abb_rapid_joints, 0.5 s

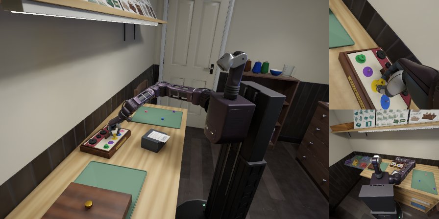R joints 89 49 -101 93 56 -58 63, 595 -221 73, -1 0 -100, 99 -12 -1, 7, tips 12 25 105, 13 53 106, 6 37 56, -9 35 49, -18 34 45. Torso joints 652. Base. Camera 566 743 669, -24 -88 -41, -97 22 8
MoveAbsJ [89.2,49.1,-100.7,92.8,55.8,-58.2,63.2], vmax, fine, tool0;
g_MoveTo 7.4;
Set_thumb [12.2,25.3,104.5];
Set_index [12.8,53.2,105.7];
Set_middle [5.7,37.4,55.9];
Set_ring [-8.8,34.8,49.4];
Set_little [-18.0,33.7,45.3];
Set_torso [651.8];
Set_base [0.0,0.0,0.0];

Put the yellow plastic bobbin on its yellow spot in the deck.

MoveAbsJ [88.7,49.1,-100.7,92.8,55.2,-57.8,63.6], vmax, fine, tool0;
g_MoveTo 0.0;
Set_thumb [12.6,33.8,102.5];
Set_index [13.8,45.0,103.6];
Set_middle [5.7,36.9,56.2];
Set_ring [-8.9,34.8,49.1];
Set_little [-17.6,33.9,45.5];
Set_base [0.0,0.2,0.0];
